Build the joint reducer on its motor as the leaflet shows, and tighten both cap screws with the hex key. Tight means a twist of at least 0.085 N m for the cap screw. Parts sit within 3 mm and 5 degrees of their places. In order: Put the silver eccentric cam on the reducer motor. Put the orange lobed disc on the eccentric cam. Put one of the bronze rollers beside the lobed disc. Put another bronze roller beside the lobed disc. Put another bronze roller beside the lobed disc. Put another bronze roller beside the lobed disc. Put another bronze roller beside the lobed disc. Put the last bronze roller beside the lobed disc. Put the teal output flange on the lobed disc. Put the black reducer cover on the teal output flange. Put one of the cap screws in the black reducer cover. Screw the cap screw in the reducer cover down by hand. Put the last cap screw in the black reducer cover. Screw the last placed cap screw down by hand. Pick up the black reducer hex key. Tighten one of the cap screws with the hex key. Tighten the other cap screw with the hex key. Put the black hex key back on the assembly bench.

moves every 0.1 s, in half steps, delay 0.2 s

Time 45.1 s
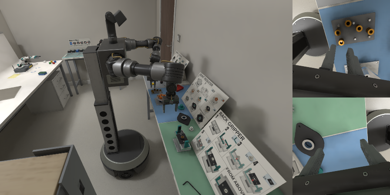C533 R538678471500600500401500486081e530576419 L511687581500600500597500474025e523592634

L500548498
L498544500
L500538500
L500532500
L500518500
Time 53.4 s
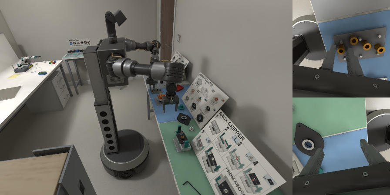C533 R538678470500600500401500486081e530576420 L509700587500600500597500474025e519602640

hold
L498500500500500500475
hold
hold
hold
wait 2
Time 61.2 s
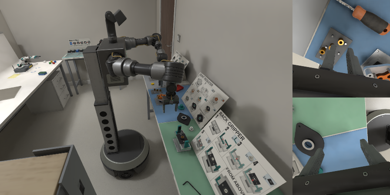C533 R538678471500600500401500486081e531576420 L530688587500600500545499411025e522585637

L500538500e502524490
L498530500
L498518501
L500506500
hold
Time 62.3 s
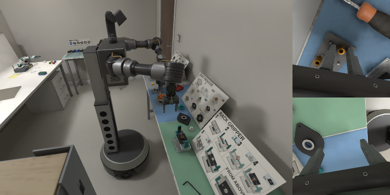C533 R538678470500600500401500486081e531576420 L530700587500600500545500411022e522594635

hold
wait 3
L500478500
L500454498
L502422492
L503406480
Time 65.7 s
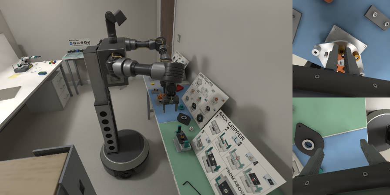C533 R538678471500600500401500486081e530576420 L538687549500600500545501411015e530587601

hold
hold
L500500500500500500510
L500500500500500500507
hold
hold
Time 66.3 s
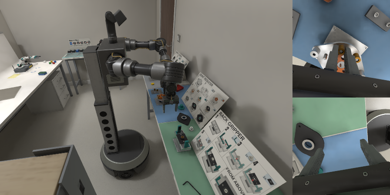C533 R538678470500600500401500486081e530576420 L538689549500600500545500411015e530588600

hold
hold
L498482500
L497464505500502500503
Re500500502 L488458532498504500500e499460537
L476466564498508500500
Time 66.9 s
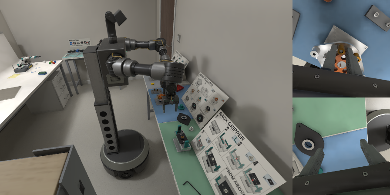C533 R538678470500600500401500486081e530576420 L538688549500600500545501411022e530588600

L463480592500512500500
L457490607500514500500
L456500613500516500500
L457506609500516502500
L459512599501514502500e469502587
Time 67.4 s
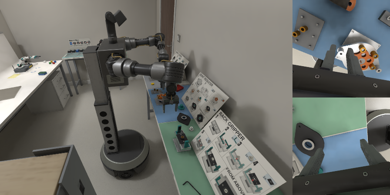C533 R538678470500600500401500486081e530576420 L532681566501600500538500408025e528580618

L465518584502512500500e472504573
L477524554500510500500
L490528524500506500500
L496524507
hold
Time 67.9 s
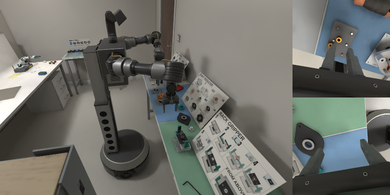C533 R538678471500600500401500486081e531575420 L523684588500600500527500404025e521581639

hold
hold
hold
L500520500
L500540498
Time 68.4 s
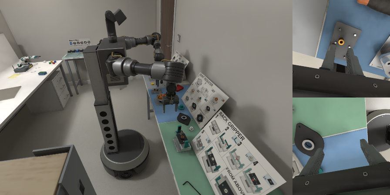C533 R538678470500600500401500486081e531576420 L522687589500600500526500403025e520584640

L500548498
L502544499500502500500
L500538500
L498532501500500500500
L500518502
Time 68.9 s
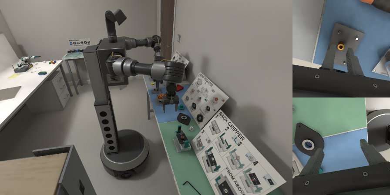C533 R538678470500600500401500486081e531576420 L523696589500600500525500403025e521591639

hold
hold
hold
L498498500500500500475
hold
L500500500
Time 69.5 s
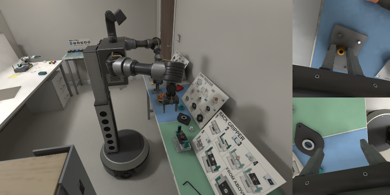C533 R538678470500600500401500486081e531576420 L522700589500600500525500403025e520594638

hold
hold
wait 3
L500482500
L500462498
L501434496e503444503
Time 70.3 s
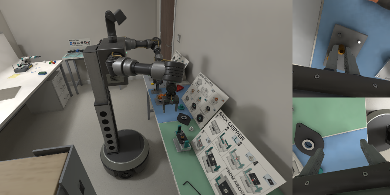C533 R538678470500600500401500486081e531576420 L522700589500600500525500403015e520594638

Re500500500 L499418487e505432495
L498418458e514436466
L495434427e526452434
L494460400e535472408
L494482387e534488393
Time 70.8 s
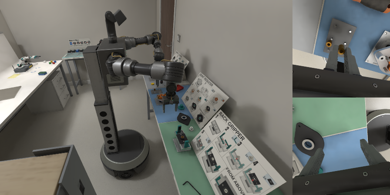C533 R538678471500600500401500486081e531576420 L522683584500600500525500403015e522582637

L493502385
L494502387
L495504400
L495508419
L496516448
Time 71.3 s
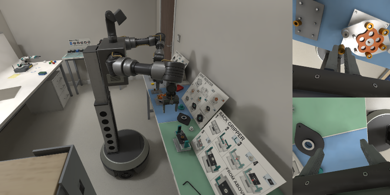C533 R538678470500600500401500486081e531576420 L521679556500600501525501403015e529579610

L497524477
L499518496
L500508502
hold
L500500500
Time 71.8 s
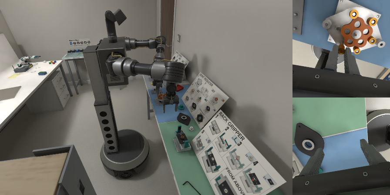C533 R538678470500600500401500486081e531576420 L520683547500600500525500403015e530584598

hold
hold
hold
L500502500
L500504500
L500506500
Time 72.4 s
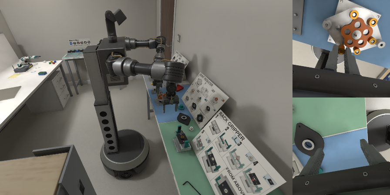C533 R538678470500600500401500486081e531576420 L520683547500600500525500403015e530584598

L500508500
L500512500
L500512500
L498512500
L498512500
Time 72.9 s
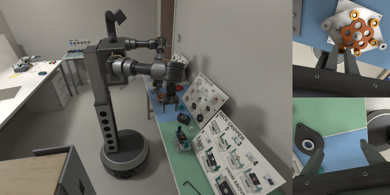C533 R538678470500600500401500486081e531576420 L520686547500600500525500403015e530586598

L498512500
L500512500
L500508500
hold
hold
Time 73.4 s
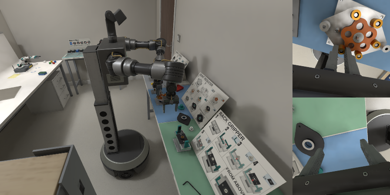C533 R538678470500600500401500486081e531576420 L520689547500600500525500403015e530588598

L500500500500500500510
L500500500500500500507
hold
hold
hold
hold
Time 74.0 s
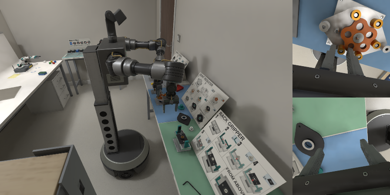C533 R538678470500600500401500486081e531576420 L520689546500600500525500403024e530589598

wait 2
L500482502
L498464508500500500503
L497458538e501456539
L490466574
L489480604
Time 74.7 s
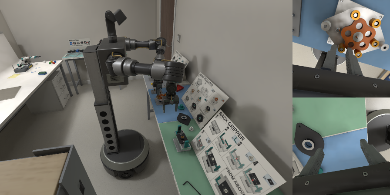C533 R538678470500600500401500486081e531576420 L520685547500600500525500403022e530586599

L487492620
L488502625
L487508622
L487512612e458500611
L488516600e460504595
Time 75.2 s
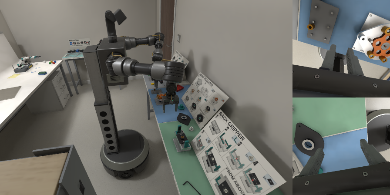C533 R538678471500600500401500486081e531576420 L518681572500600500525500403025e526580624

L491524562e474514557
L497528530
L498526508
hold
hold
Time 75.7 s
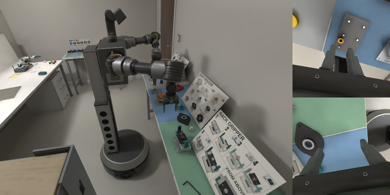C533 R538678471500600500401500486081e531575420 L515686593500600500525500403025e519583643

hold
hold
L500520500
L500540500
L498548500
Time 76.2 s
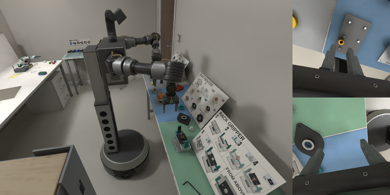C533 R538678470500600500401500486081e531575420 L515687593500600500525500403025e519584643

L500544500
L498536500
L500530500
L500518500
hold
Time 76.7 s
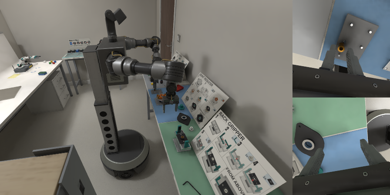C533 R538678471500600500401500486081e531575420 L515698592500600500525500403025e518593643

hold
hold
L498500500500500500475
hold
hold
hold
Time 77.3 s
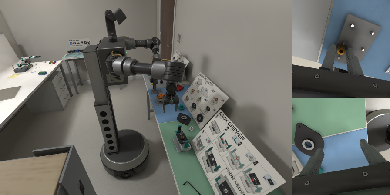C533 R538678470500600500401500486081e531575420 L515700592500600500525500403021e518595642

hold
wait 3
L500482500
L500462500
L500436498
L502420490500496500500e507432496
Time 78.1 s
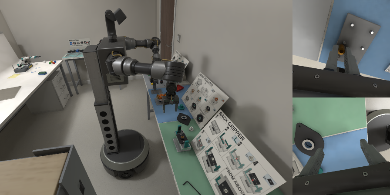C533 R538678471500600500401500486081e531575420 L515698592500600500525500403015e518594642

Re500502500 L513418464500474500500e518428467
L522432433500452500500
L530460409500434500500
L536482394500426500500
L537498392500424502500
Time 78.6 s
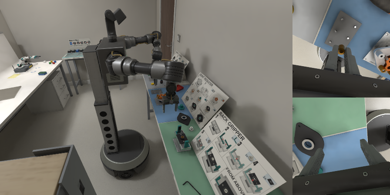C533 R538678471500600500401500486081e531576420 L518680583501600500546500411015e522580637

L534502393500426500500
L531506407498434500500e517514414
L525508424499444498500
L516518452499456498500
L505526479500468500500
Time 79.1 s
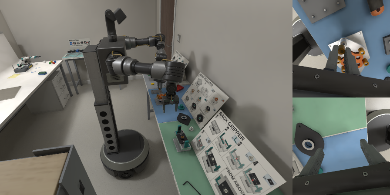C533 R538678470500600500401500486081e531575420 L527679558500600500590500456015e529582613

L503518497500484500500
L501506502
hold
L498498500500500500500
hold
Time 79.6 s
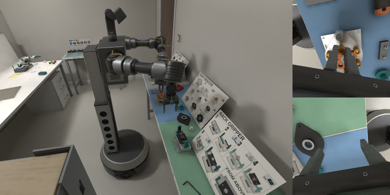C533 R538678471500600500401500486081e531575420 L528683553500600500596500473015e529586606

L500500500
hold
L502502500
L500504500
L500506500
L500510500
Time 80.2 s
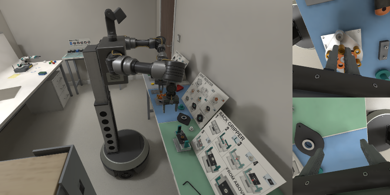C533 R538678470500600500401500486081e531575420 L529683553500600500596500473015e529586607

L500512502
L498512501
L500510500
L500510500
L500512500
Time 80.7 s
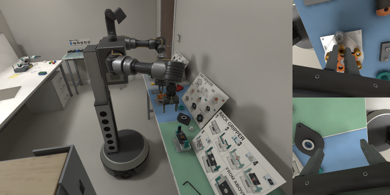C533 R538678470500600500401500486081e531575420 L528686553500600500596500473015e529588606

L500512500
L500510500
hold
hold
hold
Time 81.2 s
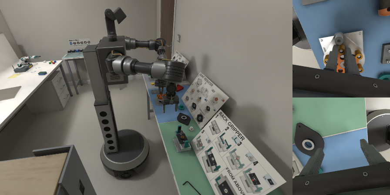C533 R538678470500600500401500486081e531575420 L529689553500600500596500473015e529590606

L500500500500500500510
L500500500500500500507
hold
hold
hold
hold
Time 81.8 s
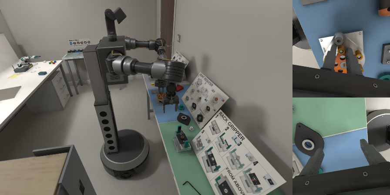C533 R538678470500600500401500486081e531575420 L529689553500600500596500473022e529590606

R511502515500500500461 L498480501
R523502532 L499458506
R540504555 L497444530
R555508571 L494446560
R566508586 L489464594
R570508593 L486484616e474478609
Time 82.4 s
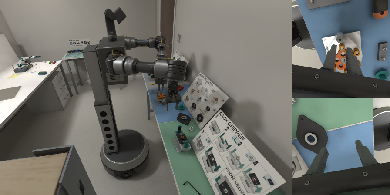C533 R546679480500600500401500486047e536576430 L528679559501600500596499473022e529583613

R571508598 L485496628e463486619
R569510595 L483500628e454488623
R566508586 L483500628e444490620
R558506576 L483500628
R542506556 L484504617
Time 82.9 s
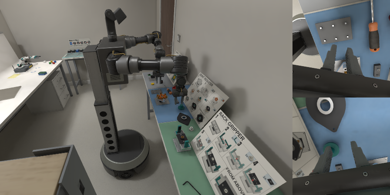C533 R562681501499600500401499486042e543579451 L525677587501600500596499473022e522580637

R530504536 L487504606
R515502516 L489502580
R505500503 L493502554
L496500526
R500500498 L500500508
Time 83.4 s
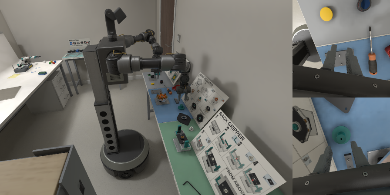C533 R570683512500600500401500486042e545581466 L521678613500600499596500473022e505579662

hold
hold
hold
R498518500
R499538498
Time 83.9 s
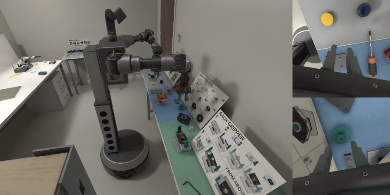C533 R570683512500600500401500486042e545581466 L521678615500600500596500473022e503579665

R499548498
R500544498
R499540498
R499534498
R498532500
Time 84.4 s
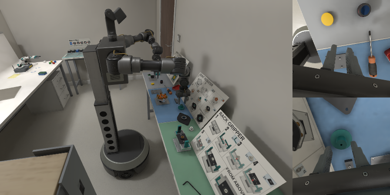C533 R570692512500600500401500486042e545587467 L521678615500600500596500473022e503579664

R500528500
R500518500
hold
hold
hold
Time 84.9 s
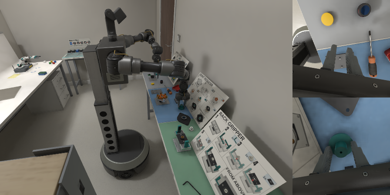C533 R570698512500600500401500486042e544593469 L521678615500600500596500473022e503579664

hold
R500500500500500500460
R500500500500500500460
R500500500500500500460
hold
R500500500500500500473
hold
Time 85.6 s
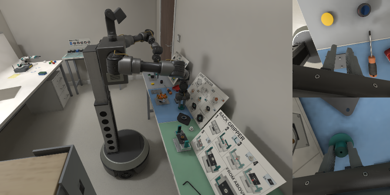C533 R570698512500600500401500486025e544593469 L521678615500600500596500473022e503579664

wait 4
R500482500
R500460500
R498432501
R490416508
R470414523
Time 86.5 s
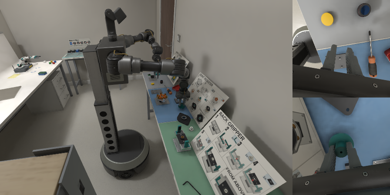C533 R570693512500600500401500486024e544590468 L521678615500600500596500473022e503579664

R444426542
R424454558e499466531
R414478567
R406494572
R408498572
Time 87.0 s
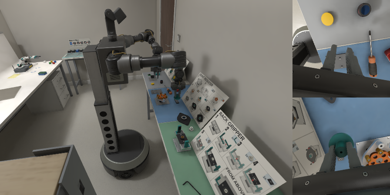C533 R558676521500600500401501486024e545577468 L521678615500600500596500473022e503579664

R409504568
R414506566
R427512554
R447516541
R472524522
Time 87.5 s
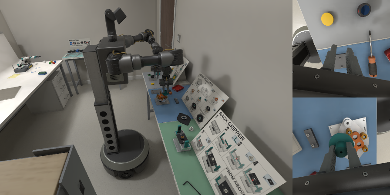C533 R535677539500600500401500486024e544579484 L521678615500600500596500473022e503579664

R489528510
R498520501
hold
hold
hold
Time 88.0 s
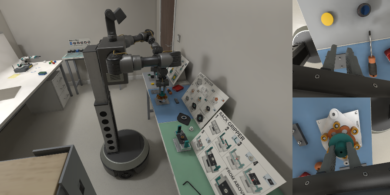C533 R530682543500600500401500486024e542584491 L521678615500600500596500473022e503579664

R500500498
hold
R500502498
R500504498
R500506500
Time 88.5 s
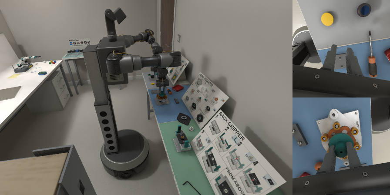C533 R530682543500600500401500486024e542585490 L521678615500600500596500473022e503579665

R500506500
R500506500
R500508500
R500506500
hold
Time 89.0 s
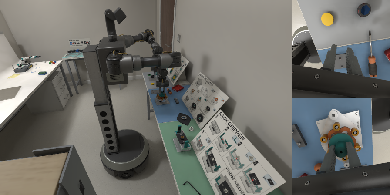C533 R530684543500600500401500486024e542586490 L521678615500600500596500473022e503579665

L500500500
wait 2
R500506500500512500500
R500506500500522500500
R500506498500518500500
hold
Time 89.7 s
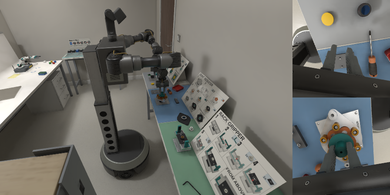C533 R530684543500600500400500491024e542586490 L521678615500600500596500473022e503579664

hold
R500506498500512502500
R500508498500522502500
R499508498500518502500
hold
